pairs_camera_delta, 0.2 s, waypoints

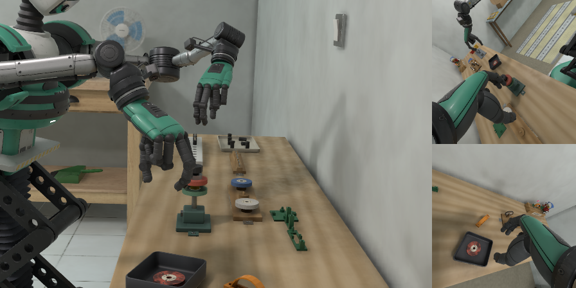R -88 58 1035, -4 98 22, 88 14 -46, 53, tips 14 13 125, 24 80 126, 6 81 126, -10 40 66, -22 38 59. L -21 -68 1495, -4 98 22, 32 -19 93, 70, tips 15 -4 125, 23 -89 125, 6 -89 125, -10 -41 66, -21 -39 60. Base. Camera 1282, 4 -98 -22

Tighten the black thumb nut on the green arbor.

done
